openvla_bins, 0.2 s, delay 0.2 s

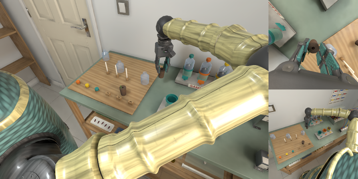R 155 -122 830, 6 71 70, -99 13 -5, 34. Camera 627, -5 -71 -70

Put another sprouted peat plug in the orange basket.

137 138 110 129 149 146 71
